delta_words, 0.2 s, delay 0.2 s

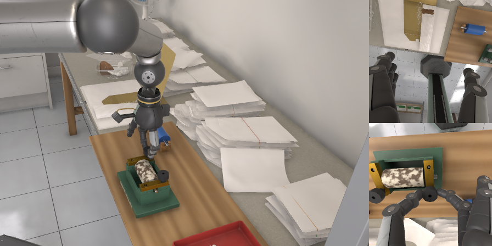R -63 614 838, -1 100 -2, -44 1 90, 23, tips 0 -22 145, 23 90 139, 0 19 146, -23 90 139. L -217 406 1177, 0 100 0, 48 0 -88, 126, tips 0 76 145, 23 -74 147, 0 -74 147, -23 -74 147. Base. Camera 726, 3 53 85, 100 -6 0

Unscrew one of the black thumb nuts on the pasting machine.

R right 2 away 1 tipaway 1 ccw 52 tipleft 1 close 15t500511497i500493504m500485494r500494503 L right 0 B500500500
